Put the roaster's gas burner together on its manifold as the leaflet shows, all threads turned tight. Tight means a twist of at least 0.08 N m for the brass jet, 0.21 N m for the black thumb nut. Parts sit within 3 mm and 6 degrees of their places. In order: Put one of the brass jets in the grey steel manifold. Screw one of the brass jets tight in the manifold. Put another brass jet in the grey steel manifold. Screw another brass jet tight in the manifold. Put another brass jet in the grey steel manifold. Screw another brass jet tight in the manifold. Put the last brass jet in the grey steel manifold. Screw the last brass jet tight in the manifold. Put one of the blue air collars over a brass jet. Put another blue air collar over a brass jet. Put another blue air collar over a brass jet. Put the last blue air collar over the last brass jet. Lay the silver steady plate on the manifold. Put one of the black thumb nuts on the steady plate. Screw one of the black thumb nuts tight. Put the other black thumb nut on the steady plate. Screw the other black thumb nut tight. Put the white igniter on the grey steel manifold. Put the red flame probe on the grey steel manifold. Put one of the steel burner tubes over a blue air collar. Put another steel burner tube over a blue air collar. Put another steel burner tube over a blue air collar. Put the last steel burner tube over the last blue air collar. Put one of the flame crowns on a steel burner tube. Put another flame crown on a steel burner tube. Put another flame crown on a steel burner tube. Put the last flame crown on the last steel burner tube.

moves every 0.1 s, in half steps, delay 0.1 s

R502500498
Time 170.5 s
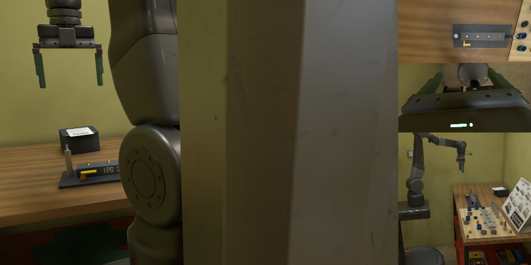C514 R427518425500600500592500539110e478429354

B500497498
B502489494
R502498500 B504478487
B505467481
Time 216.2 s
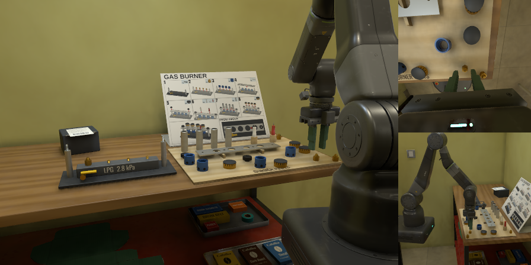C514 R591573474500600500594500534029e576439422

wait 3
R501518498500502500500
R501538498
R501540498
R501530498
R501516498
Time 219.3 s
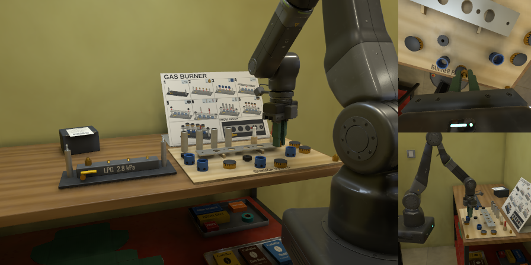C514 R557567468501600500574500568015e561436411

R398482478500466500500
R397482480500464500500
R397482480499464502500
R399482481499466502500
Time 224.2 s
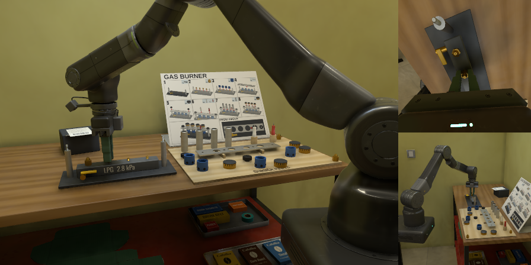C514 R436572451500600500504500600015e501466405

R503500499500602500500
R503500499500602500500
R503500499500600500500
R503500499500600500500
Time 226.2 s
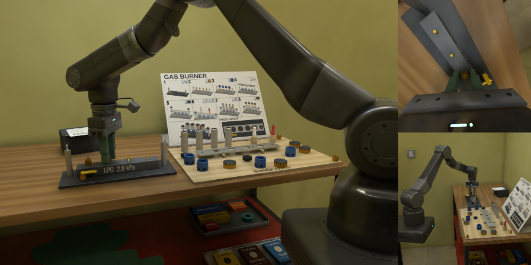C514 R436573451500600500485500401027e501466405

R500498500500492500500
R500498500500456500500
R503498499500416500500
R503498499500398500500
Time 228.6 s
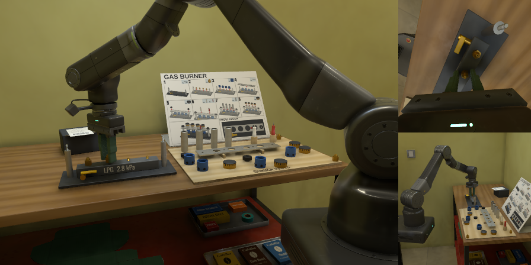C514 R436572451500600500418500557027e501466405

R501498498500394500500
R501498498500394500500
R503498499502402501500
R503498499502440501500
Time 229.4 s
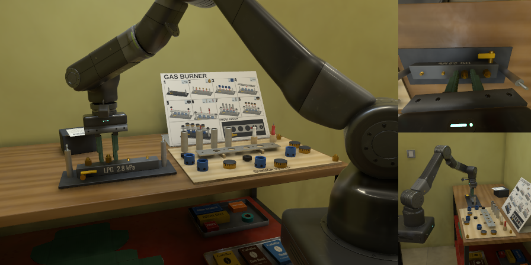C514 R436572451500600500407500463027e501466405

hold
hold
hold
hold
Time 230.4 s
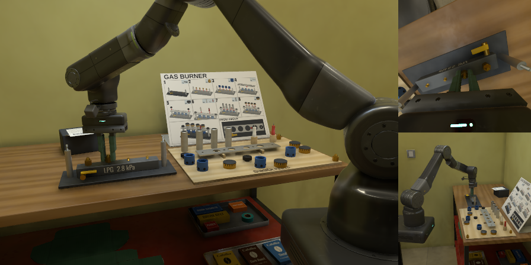C514 R436572451500600500401500516015e501466405

R503498499500606500500
R503498499500606500500
R503498499500606500500
R503498499500606500500
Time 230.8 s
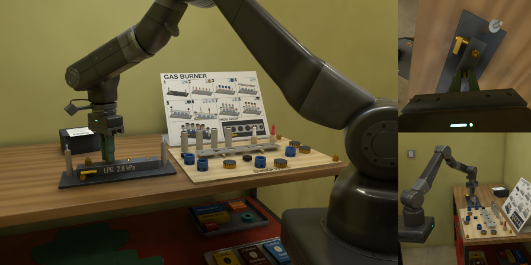C514 R436572451500600500435500576015e501466405

R503498499500606500500
R504498500500606500500
R504498500500606500500
R504498498500606500500
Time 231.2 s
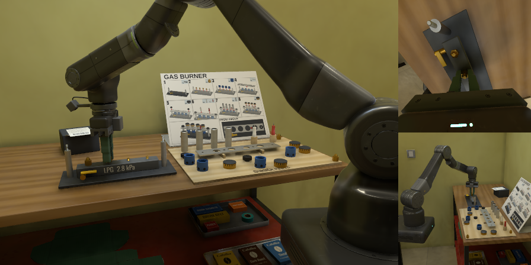C514 R436573451500600500510500599015e501466405

R504498498500606500500
R504498498500606500500
R504498498500606500500
R504498498500604500500
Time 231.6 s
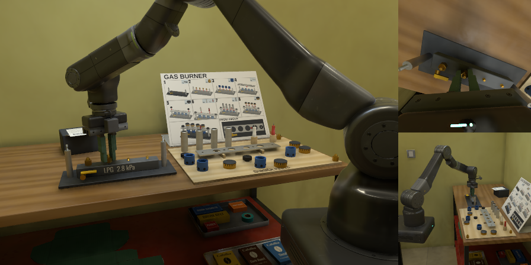C514 R436573451500600500579500561015e501466405

R504498498500606500500
R504498498500606500500
R504498498500606500500
R504498498500606500500
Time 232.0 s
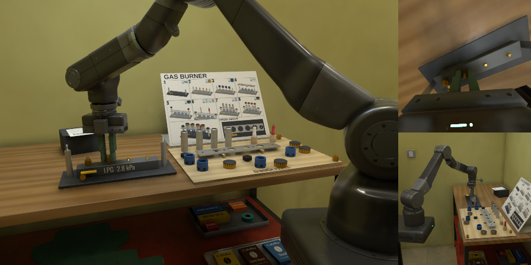C514 R436573451500600500597500476015e501466405

R504498498500606500500
R504498498500606500500
R503498499500606500500
R503498499500606500500
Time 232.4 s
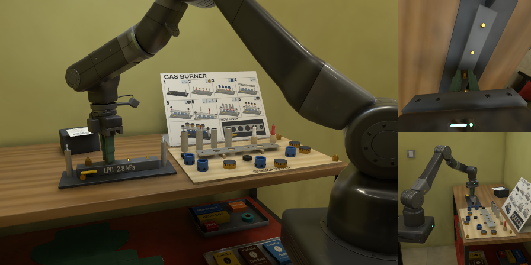C514 R436573451500600500558500419015e501466405

R501498498500606500500
R501498498500598500512
R501498498500560500500
R503498499500520500500
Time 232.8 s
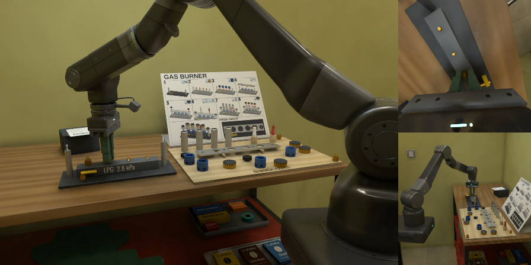C514 R436573451500600500488500401015e501466405

hold
hold
R501498498
R501498498500492500500
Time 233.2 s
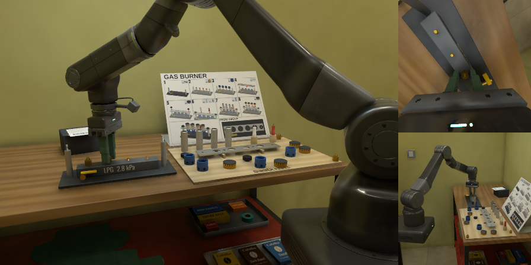C514 R436573451500600500485500401027e501466405

R501498498500456500500
R501498498500416500500
R503498499500398500500
R503498499499394502500
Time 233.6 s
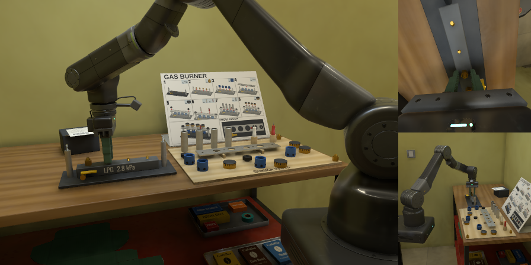C514 R436573451501600500528500404027e501466405

R503498499499394502500
R501498498500394500500
R501498498500394500500
R501500498500396500500
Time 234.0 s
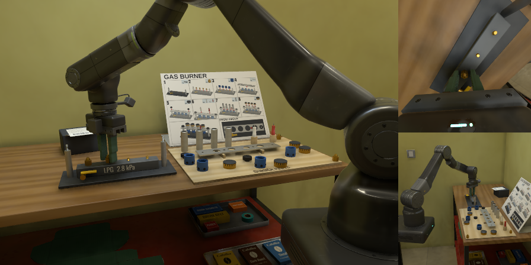C514 R436573451500600500589500454027e501466405

R503498499500396500500
R503498499500394500500
R503498499500394500500
R501498498500394500500
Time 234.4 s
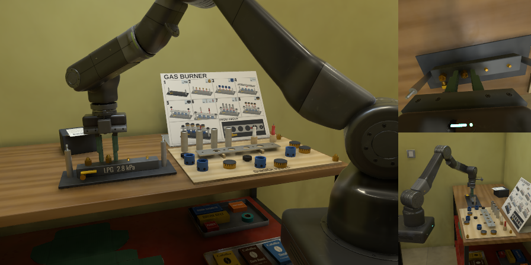C514 R436573451500600500591500541027e501466405

R501498498500394500500
R501498498500394500500
R503498499500396500500
R503498499500396500500
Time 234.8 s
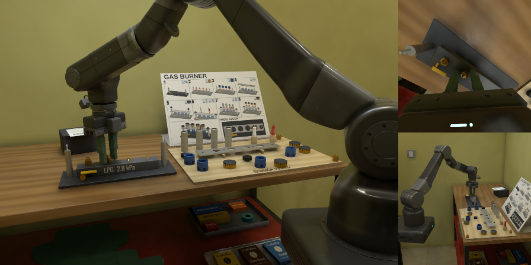C514 R436573451500600500543500590027e501466405

R503498499500394500500
R501498498500394500500
R501498498500394500500
R501500498500394500500
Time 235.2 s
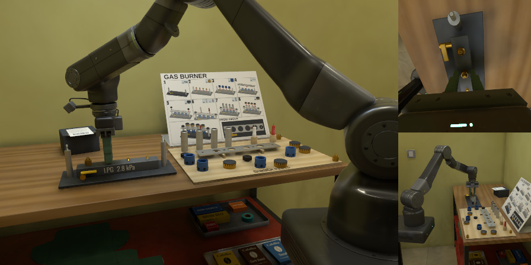C514 R436573451500600500465500594027e501466405

R503498499500396500500
R503498499502396501500
R503498499502394501500
R501498498500394500500
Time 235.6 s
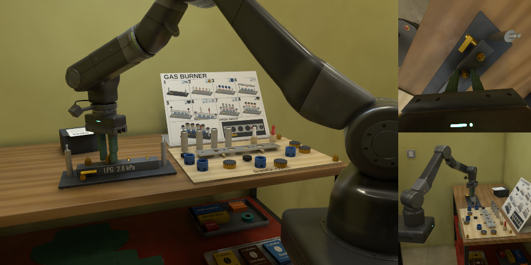C514 R436573451500600501405500530027e501466405

R501498498500394500500
R503498499500402500500
R503498499500440500500
R500498500500480500500
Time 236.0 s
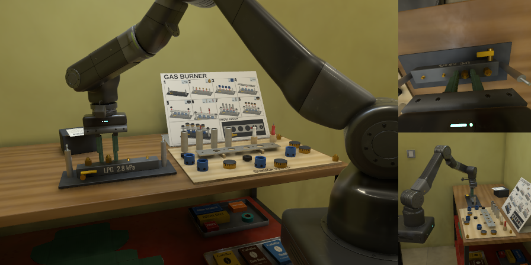C514 R436573451500600500406500467027e501466405

hold
R503498499500500500482
hold
hold
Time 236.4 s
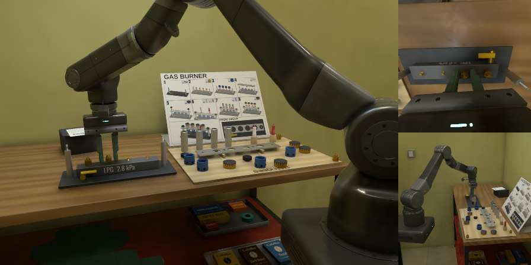C514 R436573451500600500407500464027e501466405

hold
hold
hold
hold
hold
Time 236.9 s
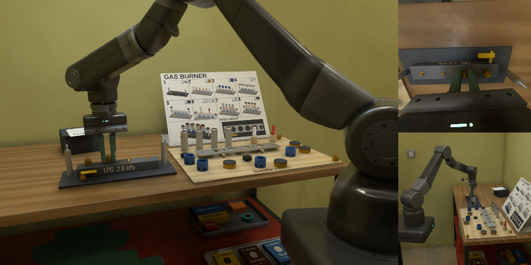C514 R436573451500600500407500464015e501466405

R503498499500544500500
R503498499500590500500
R503498499500604500500
R503498499500604500500
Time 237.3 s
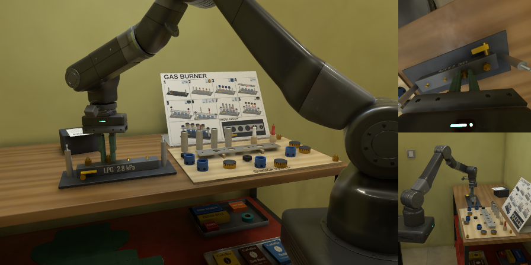C514 R436573451500600500400500506015e501466405

R503498499500606500500
R503498499500606500500
R503498499500606500500
R503498499500606500500
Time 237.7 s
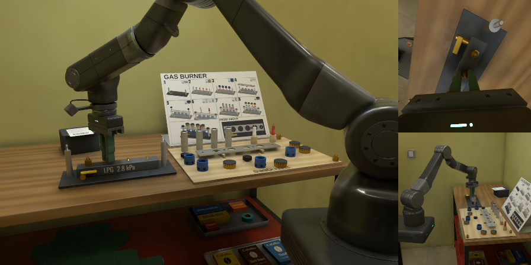C514 R436573451500600500435500576015e501466405

R503498499500606500500
R503498499500606500500
R503498499500606500500
R503498499500604500500
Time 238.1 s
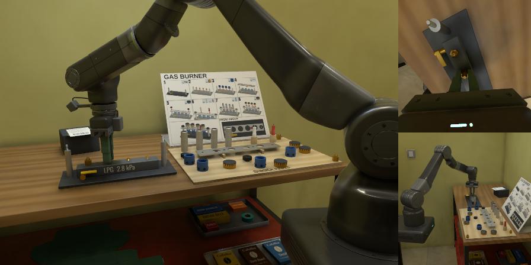C514 R436573451500600500510500599015e501466405

R503498499500604500500
R503498499500606500500
R503498499500606500500
R503498499500606500500
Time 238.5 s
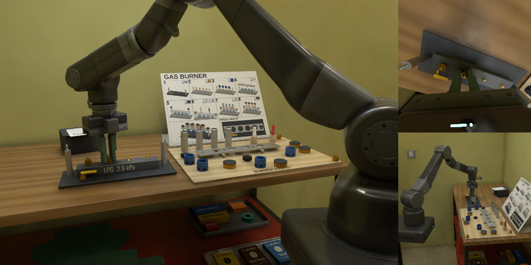C514 R436573451500600500579500562015e501466405

R503498499500606500500
R503498499500606500500
R503498499500606500500
R503498499500604500500
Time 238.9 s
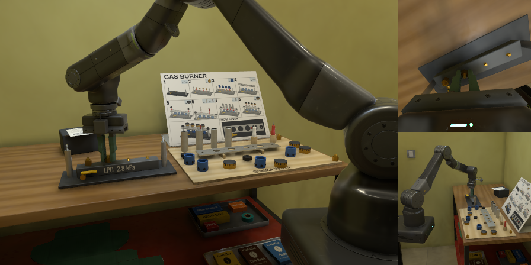C514 R436573451500600500597500476015e501466405

R503498499500604500500
R503498499500606500500
R503498499500606500500
R503498499500606500500
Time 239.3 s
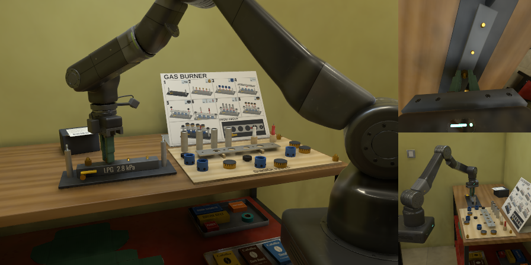C514 R436573451500600500550500413015e501466405

R503498499500606500500
R503498499500598500512
R503498499500560500500
R503498499500520500500
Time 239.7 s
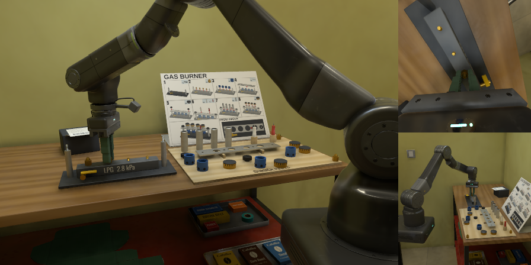C514 R436573451500600500489500401015e501466405

hold
R503498499500500500500
hold
R501498498500492500500
R501498498500454500500
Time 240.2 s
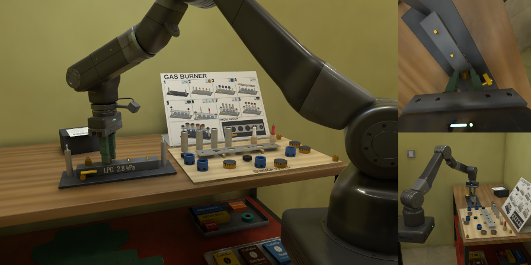C514 R436573451500600500484500401027e501466405

R501498498500414500500
R501500498500398500500
R501500498500396500500
R503498499500394500500
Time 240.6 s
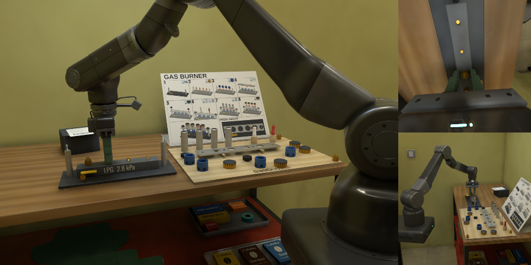C514 R436573451500600500537500407027e501466405

R503496499500394500500
R503498499500394500500
R501498498500394500500
R501498498500396500500
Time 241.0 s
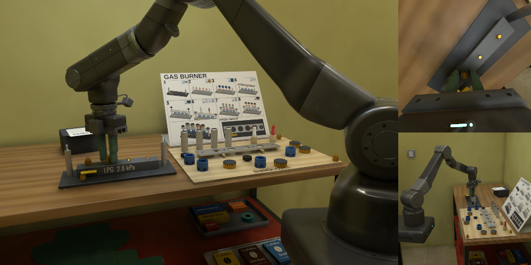C514 R436573451500600500593500463027e501466405

R501498498500396500500
R503498499500394500500
R503498499500394500500
R503498499500394500500
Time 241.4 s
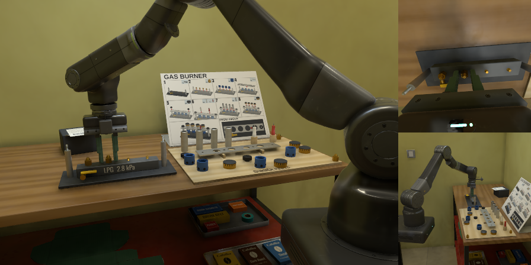C514 R436573451500600500591500541027e501466405

R501498498500394500500
R501498498500396500500
R501498498500396500500
R503500499500394500500
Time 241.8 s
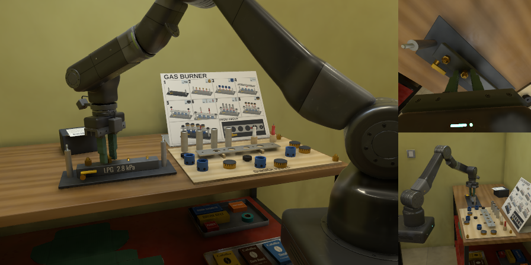C514 R436573451500600500534500594027e501466405

R503500499500394500500
R503498499500394500500
R501498498500394500500
R501498498500396500500
